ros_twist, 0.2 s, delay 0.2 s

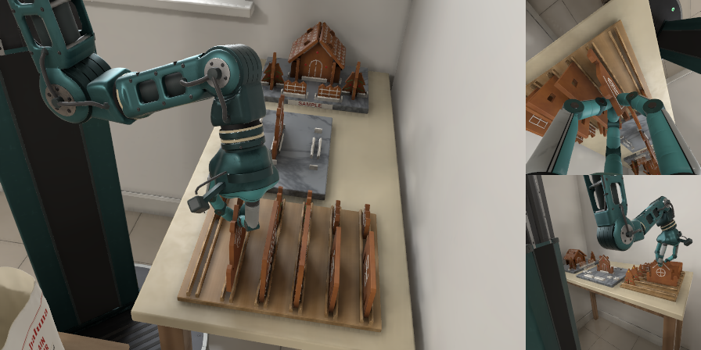R 349 188 133, -19 8 -98, -96 20 21, 4, tips 0 -8 150, 13 7 153, -7 4 150. Base. Camera 823 -107 658, -64 45 -62, 54 84 5

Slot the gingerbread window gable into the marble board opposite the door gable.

twist: {linear: {x: -0.109, y: 0.126, z: 0.193}, angular: {x: 0.36, y: -0.25, z: 0.09}}
gripper: {position: 0.000}
thumb: {thumb_x: 0.000, thumb_y: 0.000, thumb_z: 0.000}
index: {index_x: 0.000, index_y: 0.000, index_z: 0.000}
middle: {middle_x: 0.000, middle_y: 0.000, middle_z: 0.000}
cmd_vel: {linear: {x: 0.000, y: 0.000}, angular: {z: 0.00}}
